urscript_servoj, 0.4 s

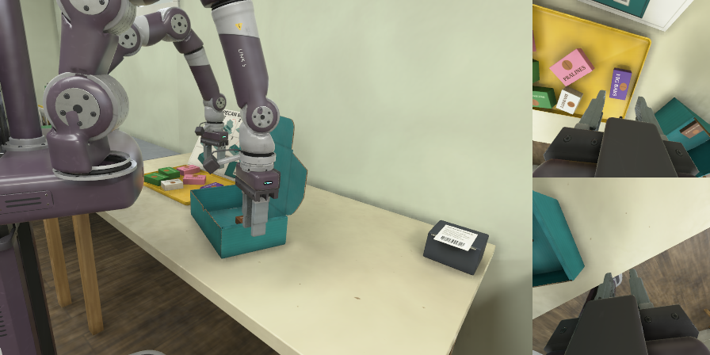R joints 17 11 36 116 0 18 -17, 331 -271 151, 0 0 -100, 0 -100 0, 30. L joints 16 34 25 93 1 28 9, 442 298 113, -1 -1 -100, 44 -90 0, 55. Torso joints 738. Base. Camera 64 -799 451, 46 83 -32, 88 -46 5
servoj([0.2991, 0.1847, 0.6229, 2.0281, 0.0052, 0.3071, -0.3048]) # right
rq_move(174) # right
servoj([0.2817, 0.6018, 0.4425, 1.6243, 0.0117, 0.4823, 0.1604]) # left
rq_move(107) # left
set_torso([0.738])
set_base([0.000, 0.000, 0.0000])

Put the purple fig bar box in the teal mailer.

servoj([0.2981, 0.1852, 0.6223, 2.0275, 0.0021, 0.3086, -0.3010]) # right
servoj([0.2852, 0.6171, 0.4515, 1.6165, -0.0069, 0.4542, 0.1789]) # left
set_base([0.000, 0.000, -0.0002])
